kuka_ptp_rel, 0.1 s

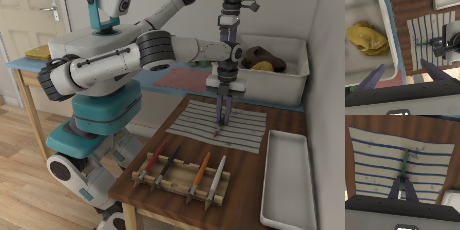R joints 111 -4 -114 69 -60 76 -22, 480 56 13, 0 0 -100, 100 -6 0, 17. L joints 138 43 -118 92 -56 97 -142, 446 250 188, 0 0 -100, -7 -100 0, 128. Torso joints 204. Base. Camera 594 -775 516, -30 81 -50, 94 34 -1

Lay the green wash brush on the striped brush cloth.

R: PTP_REL {A1 0.19, A2 0.06, A3 0.15, A4 0.04, A5 0.09, A6 0.16, A7 0.01}
R: GRIP(36.1)
